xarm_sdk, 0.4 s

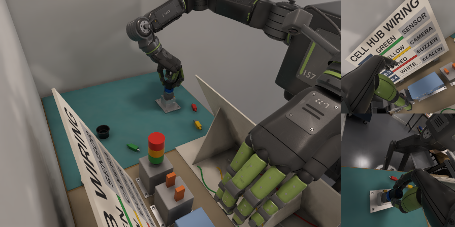R 329 -397 105, 0 -1 -100, -81 58 -1, 21, tips 15 29 124, 24 64 125, 7 66 125, -10 43 56, -22 42 51. L 518 149 323, 0 0 -100, -100 0 0, 96, tips 15 12 123, 21 -106 124, 4 -106 125, -13 -107 122, -28 -104 102. Base. Camera 729 247 588, -42 -65 -64, -86 50 6
right.set_servo_cartesian([329.2, -396.8, 105.1, -179.7, -0.1, -125.5])
right.set_gripper_position(182)
right.move_thumb(14.8, 29.4, 124.1)
right.move_index(24.0, 64.4, 125.2)
right.move_middle(6.6, 65.5, 125.0)
right.move_ring(-10.0, 43.2, 55.8)
right.move_little(-21.9, 42.0, 50.6)
left.set_servo_cartesian([518.4, 148.7, 322.9, 179.9, 0.0, -90.0])
left.set_gripper_position(850)
left.move_thumb(15.0, 12.0, 123.1)
left.move_index(21.1, -105.6, 124.2)
left.move_middle(4.0, -106.2, 125.3)
left.move_ring(-12.6, -106.9, 121.5)
left.move_little(-28.1, -104.4, 102.2)
base.move(0.0, 0.0, 0.0)

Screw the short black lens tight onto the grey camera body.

right.set_servo_cartesian([329.3, -397.8, 104.9, -179.9, 0.1, -173.1])
right.set_gripper_position(53)
right.move_thumb(18.4, 56.3, 114.0)
right.move_index(21.7, 50.6, 120.9)
right.move_middle(5.5, 51.8, 119.0)
right.move_ring(-10.1, 43.4, 55.7)
right.move_little(-21.1, 41.1, 51.2)
left.set_servo_cartesian([518.1, 148.8, 322.8, 179.9, -0.1, -90.0])
base.move(0.0, -0.1, 0.0)
